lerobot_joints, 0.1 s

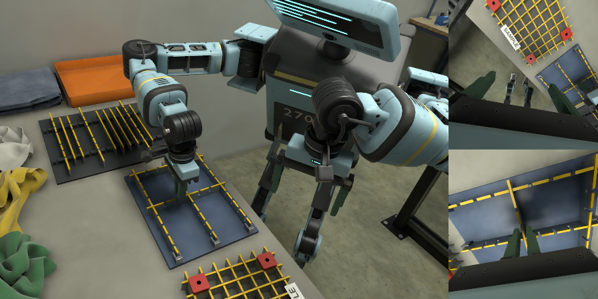R joints 122 53 -97 113 88 -84 -85, 479 -253 58, 1 0 -100, -58 -82 -1, 13. L joints 133 16 -78 78 99 -107 65, 540 59 257, 0 0 -100, 0 -100 0, 110. Torso joints 364. Base. Camera 1065 76 730, -74 -28 -61, -42 90 10
{"right_j1.pos": 121.5, "right_j2.pos": 53.4, "right_j3.pos": -96.7, "right_j4.pos": 112.7, "right_j5.pos": 88.0, "right_j6.pos": -84.0, "right_j7.pos": -85.2, "right_grip.pos": 12, "left_j1.pos": 132.6, "left_j2.pos": 15.5, "left_j3.pos": -78.4, "left_j4.pos": 78.4, "left_j5.pos": 99.2, "left_j6.pos": -106.8, "left_j7.pos": 65.5, "left_grip.pos": 100, "t1.pos": 363.5, "forward.pos": 0.0, "left.pos": 0.0, "turn_left.pos": 0.0}

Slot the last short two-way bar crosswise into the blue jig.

{"right_j1.pos": 122.2, "right_j2.pos": 59.4, "right_j3.pos": -95.5, "right_j4.pos": 114.0, "right_j5.pos": 88.8, "right_j6.pos": -85.5, "right_j7.pos": -82.6, "right_grip.pos": 12, "left_j1.pos": 132.7, "left_j2.pos": 15.5, "left_j3.pos": -78.4, "left_j4.pos": 78.4, "left_j5.pos": 99.2, "left_j6.pos": -106.9, "left_j7.pos": 65.5, "left_grip.pos": 100, "t1.pos": 363.5, "forward.pos": 0.0, "left.pos": -0.1, "turn_left.pos": 0.0}
